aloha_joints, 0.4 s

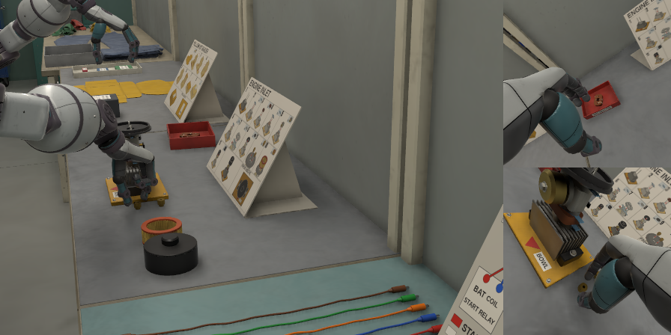R joints 135 72 -122 134 -128 45 -131, 575 -228 37, -1 1 -100, 88 47 0, 15, tips 22 33 153, 23 83 155, 8 55 93. L joints 95 71 -36 127 73 -93 44, 615 337 305, 0 0 -100, -100 5 0, 80, tips 21 -8 153, 34 -108 155, 9 -108 154. Torso joints 383. Base. Camera 382 -1827 628, 28 91 -31, 95 -31 -3
[1.652, 1.246, -0.622, 2.221, 1.281, -1.626, 0.768, 0.67, 0.021, -0.008, 0.153, 0.034, -0.108, 0.155, 0.009, -0.108, 0.154, 2.358, 1.264, -2.128, 2.343, -2.227, 0.792, -2.292, 0.13, 0.022, 0.033, 0.153, 0.023, 0.083, 0.155, 0.008, 0.055, 0.093, 0.383, 0.000, 0.000, 0.000]

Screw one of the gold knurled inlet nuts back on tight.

[1.651, 1.246, -0.622, 2.221, 1.281, -1.625, 0.769, 0.67, 0.021, -0.008, 0.153, 0.034, -0.108, 0.154, 0.009, -0.108, 0.154, 2.322, 1.260, -2.129, 2.334, -2.276, 0.773, -2.269, 0.11, 0.022, 0.034, 0.153, 0.023, 0.081, 0.155, 0.008, 0.054, 0.093, 0.383, 0.000, 0.000, 0.000]
